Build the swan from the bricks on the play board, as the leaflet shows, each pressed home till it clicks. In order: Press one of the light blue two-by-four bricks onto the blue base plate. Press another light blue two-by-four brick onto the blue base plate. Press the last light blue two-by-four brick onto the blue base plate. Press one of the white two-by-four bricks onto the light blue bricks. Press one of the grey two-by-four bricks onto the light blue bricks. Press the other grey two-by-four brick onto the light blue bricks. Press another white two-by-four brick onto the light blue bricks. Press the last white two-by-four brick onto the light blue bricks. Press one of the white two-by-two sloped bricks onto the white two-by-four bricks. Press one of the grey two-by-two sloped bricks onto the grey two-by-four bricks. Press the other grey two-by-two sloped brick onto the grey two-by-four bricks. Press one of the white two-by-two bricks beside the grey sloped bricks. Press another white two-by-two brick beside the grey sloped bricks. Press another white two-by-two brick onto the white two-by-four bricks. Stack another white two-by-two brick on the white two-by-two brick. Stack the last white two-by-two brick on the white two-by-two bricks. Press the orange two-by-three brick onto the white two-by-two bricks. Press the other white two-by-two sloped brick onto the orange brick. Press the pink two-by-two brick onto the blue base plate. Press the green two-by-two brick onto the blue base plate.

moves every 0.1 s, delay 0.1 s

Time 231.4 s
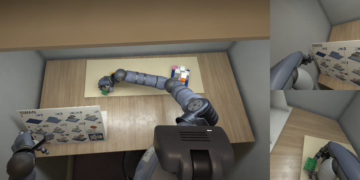C568 R454766353492597476405500532015t515525624i515566625m507545563r490542556l478541551e560728345 L399692264500600500573500432096t515512623i521394624m504394625r487393622l472396602e418683177

R525472504500485500500
R537476506500482500500
R545483508499480500500
R549491508499479500500
R551496508499479500500
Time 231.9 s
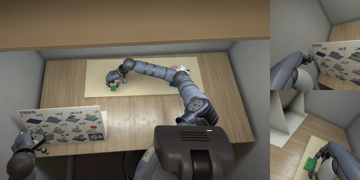C568 R472754356499597475400500501015t515525624i515566625m507545563r490543556l478542551e571720352 L399692264500600500573500432096t515512623i521394624m504394625r487393622l472396602e418683177

R551499508499480500500
R551500508500480500500
R551501508500479499500
R551501508500479499500
R551501508499480499500
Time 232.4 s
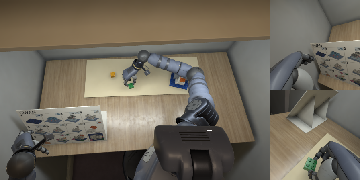C568 R500753359509597477407500464015t515525624i515566625m507545563r490543556l478542551e590713355 L399692264500600500573500432096t515512623i521394624m504394625r487393622l472396602e418683177

R551500508499480499500
R551501508500480500500
R551501508500479500500
R551501508500479499500
R550500508500480499500
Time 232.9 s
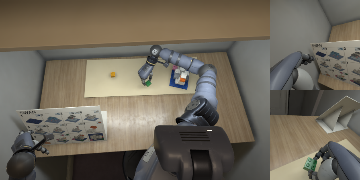C568 R528753363516597482427499431015t515525624i515566625m507545563r490543556l478542551e604705354 L399692264500600500573500432096t515512623i521394624m504394625r487393622l472396602e418683177

R551500507499480499500
R551500507499480499500
R551501508500480499500
R547501507500481499500
R541502506500483500500
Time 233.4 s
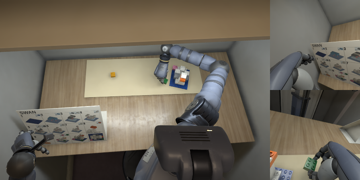C568 R556754367522597489458500409015t515525624i515566625m507545563r490543556l478542551e615694353 L399692264500600500573500432096t515512623i521394624m504394625r487393622l472396602e418683177

R531504504500487500500
R521506503500491499500
R512506502500495499500
hold
hold
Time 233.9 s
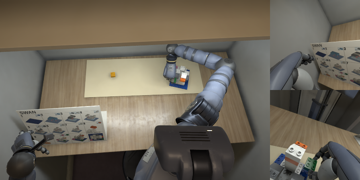C568 R569756368524597493475500403015t515525624i515566625m507545563r490543556l478542551e619687352 L399692264500600500573500432096t515512623i521394624m504394625r487393622l472396602e418683177

hold
R499503499501500499500
R499507498501499498500
R500518499
R500526500
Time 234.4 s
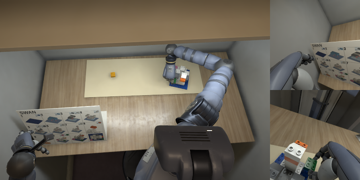C568 R569758368526596494476501403015t515525624i515566625m507545563r490543556l478542551e619688352 L399692264500600500573500432096t515512623i521394624m504394625r487393622l472396602e418683177

R501523500
R501514500
R501507500
R500505500
R500505500
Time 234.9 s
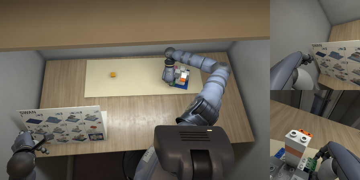C568 R569767368526596494476501403015t515525624i515566625m507545563r490543556l478542551e617694351 L399692264500600500573500432096t515512623i521394624m504394625r487393622l472396602e418683177

R500506500
R502508499
R503510499
R503510499
hold
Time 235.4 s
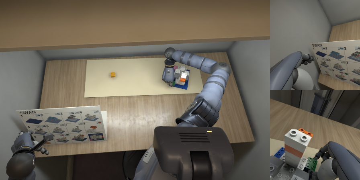C568 R569768368526597495476501403015t515525624i515565625m507545563r490543556l478542551e616695351 L399692263500600500573500432096t515512623i521394624m504394625r487393622l472396602e418683177

hold
R504511499t502525493i504476492
R504512499t503531489i505470488
R504512499499500500500t504532488i506469487
Rt503533488
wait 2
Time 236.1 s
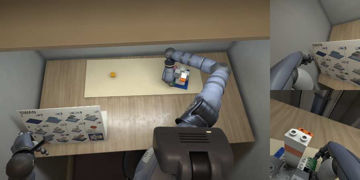C568 R569768368525597495476501403015t515525624i515565625m507545563r490543556l478542551e617695351 L399692263500600500573500432096t515512623i521394624m504394625r487393622l472396602e418683176

R502507499t504535486i506467485
R501504500t503528491i505473490
R500502500t501510498i502491498
R499500500t500499500i499500500
Rt500498500i500502500
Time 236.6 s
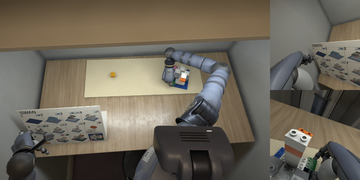C568 R569768368526597495476501403015t515525624i515566625m507545563r490543556l478542551e617695351 L399692264500600500573500432096t515512623i521394624m504394625r487393622l472396602e418684177

R499500500t500497500i500503500 L500500499
R500500500t500497500
R501500500i500502500
Rt500499500i500502500m500499504r500498502l500499501 L500500500
Ri500502500m500500506r500499504l500500503
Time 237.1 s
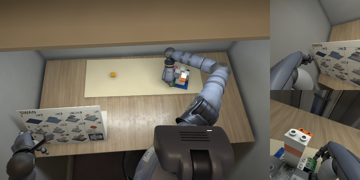C568 R569768368526597494476501403021t515521624i515570625m507545563r490543556l478542551e616695351 L399692264500600500573500432096t515512623i521394624m504394625r487393622l472396602e418683176

Rt500504500i500496500m500499510r500498509l501498508
Rt500505500i500496500r500499508l501498507
Ri500496500
Rt500499500i500499500
R501500500t501513497i502486496m500500499r500500499l500500499
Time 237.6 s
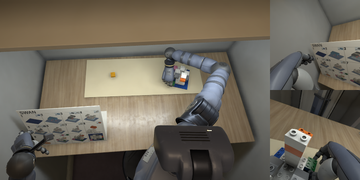C568 R569768368526597494476501403017t515524624i515568625m507543574r490540566l479539559e616695351 L399692264500600500573500432096t515512623i521394624m504394625r487393622l472396602e418683176

Rt503528491i504473490m500500497r500500497l501500497
Rt504537485i506464483
R500501500m500500497r500500497l501501497
R500502500t504535486i506466484m500500497r500500497
R500504500t503532488i505468486m500500497r500500497l500500498
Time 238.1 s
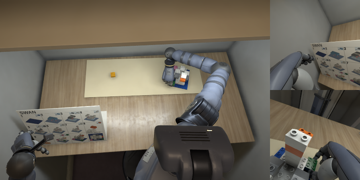C568 R569768368525597494476501403014t515526624i516566625m507544571r490540563l479540556e616695351 L399692264500600500573500432096t515512623i521394624m504394625r487393622l472396602e418683176

R501505499t503533487i505467485m500500497r500500497l500500498 L500500501
R502506499t504536485i506465483m500500497l500500498
R503507498500500500500i506464483m500500497r500501497l500501498
R504508496502500499500m500500497l500501498
R504508495503500499500
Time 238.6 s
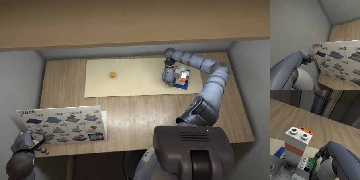C568 R569769368525597495475501403014t515526624i515566625m507544566r490540558l479540553e616695351 L399692264500600500573500432096t515512623i521394624m504394625r487393622l472396602e418683177

R505509499497500500500i507465484m500501498r500501499l500501499
R506509503493500501500
R502509500498500499500
R499509497503500496500i507465483r499501499e498500501
R500509500499500497500
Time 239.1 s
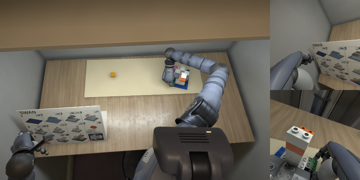C568 R569769368526596494475501403014t515526624i515565625m507545563r490541557l478542551e616696351 L399692263500600500573500432096t515512623i521394624m504394625r487393622l472396602e418683177

R503509503494500500500
R507509499499500503500 L500500501
R510509494506500504500
R510509498501500504500 L502499502
R510508502493500502500
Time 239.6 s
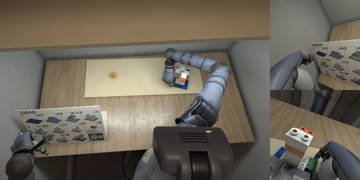C568 R570769368524597498475504403014t514525624i515565625m507545563r489542556l478542551e618692351 L399692263501600500573500432096t515512623i521394624m504394625r487393622l472396602e418683176

R506508502495500499500
R503509499500500496500 L502499503
R503509498
hold
R504509499499499499500
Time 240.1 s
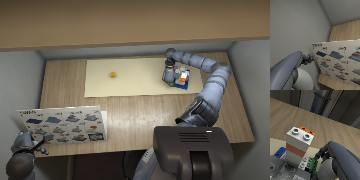C568 R570769368524597495475501403014t514526623i515566625m507545563r489542556l478542551e617694351 L399692263500600500573500432096t515512623i521394624m504394625r487393622l472396602e418683176

hold
hold
R502505499 L502499501
R500503500t504528490i505472489r500501500
R499501500t501510498i502490498 L501499501
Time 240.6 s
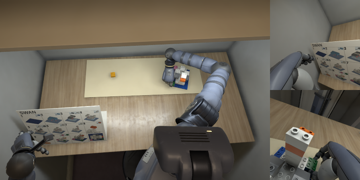C568 R570769368525597494475501403014t514526623i515566625m507545563r489542556l478542551e617694351 L399692263500600500573500432096t515512623i521394624m504394625r487393622l472396602e418683176

R499499500t499499500i499501500r500499500
Rt499498500i499502500r500499500
Rt499497500i499503500
R499499500t500497500i500503500
R499497500501500500500t500497500i500504500m500499505r500500503l501498502
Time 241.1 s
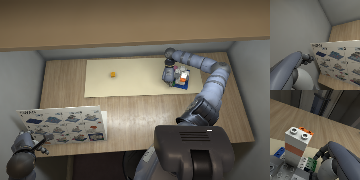C568 R569769368525597494475500403020t514522624i515569625m507545563r490542556l478542551e616695351 L399692264500600500573500432096t515512623i521394624m504394625r487393622l472396602e418683176

R499494500m500498507r500499504l501497503
R498491500t500500501m500499507r500499507l500498506
R498485500m499500506
R500479500r500500504l501500503
R499470499m500501503r500500502l501500502
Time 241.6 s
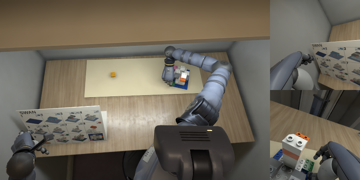C568 R568763368525597495475501403022t514520625i515573625m506543572r490540564l478539557e617692352 L399692264500600500573500432096t515512623i521394624m504394625r487393622l472396602e418683176

R499462497t501496500i500504500r500500502 L500500500
R495456492t501488500i500512500l500500502
R489453486t500480500i500519500l500500501
R482457477t500476499i500524499
R476464469t500479498i500518499
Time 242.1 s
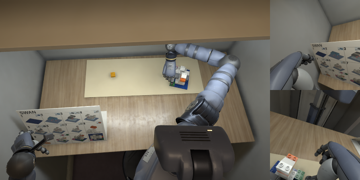C568 R565741364525597495476502403047t515505625i515589626m507544574r490540566l478539560e620680353 L399692264500600500573500432096t515512623i521394624m504394625r487393622l472396602e418683176

R471476463t500487498i500512498
R469486460
R472494463
R476499469
R483505478
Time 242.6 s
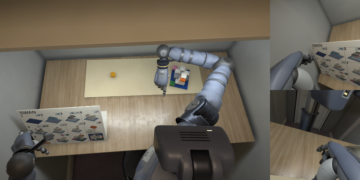C568 R549731344526597495476502403071t515488623i515605624m507544574r490541566l478539560e616687354 L399692264500600500573500432096t515512623i521394624m504394625r487393622l472396602e418683176

R489508486
R495506494
hold
hold
R500500500
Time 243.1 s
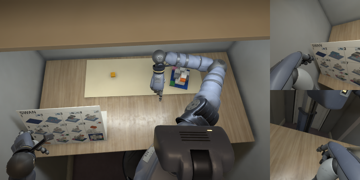C568 R545733339525597495475501403071t515488623i515605624m507544574r490541566l478539560e612693355 L399692264500600500573500432096t515512623i521394624m504394625r487393622l472396602e418683176

hold
hold
hold
hold
hold
